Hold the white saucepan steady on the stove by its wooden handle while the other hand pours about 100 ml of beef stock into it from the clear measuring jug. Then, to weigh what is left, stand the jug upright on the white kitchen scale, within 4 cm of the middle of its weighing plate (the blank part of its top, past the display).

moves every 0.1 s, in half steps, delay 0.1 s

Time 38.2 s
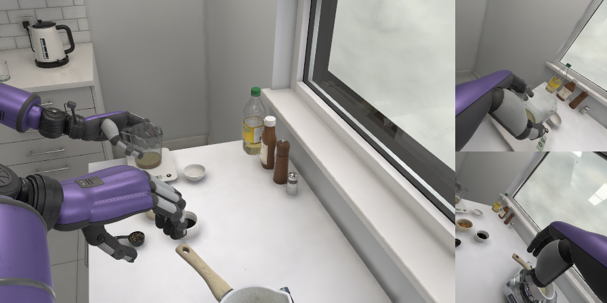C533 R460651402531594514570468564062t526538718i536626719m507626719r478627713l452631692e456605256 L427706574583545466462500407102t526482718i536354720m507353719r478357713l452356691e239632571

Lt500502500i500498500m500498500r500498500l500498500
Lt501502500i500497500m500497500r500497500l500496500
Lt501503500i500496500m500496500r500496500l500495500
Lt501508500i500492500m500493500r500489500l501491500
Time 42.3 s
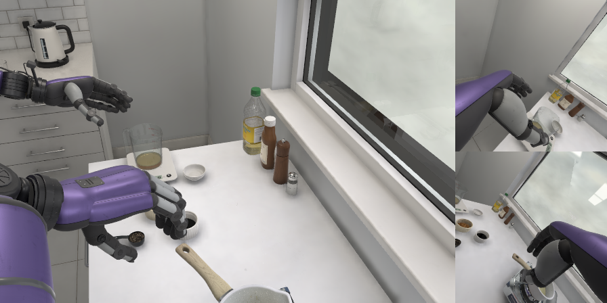C533 R461652402531594514570468564062t526538718i536626719m507626719r478627713l452631692e456605256 L397676586583545466462499407147t526505718i537332720m507332720r478331713l452330686e206616552

done
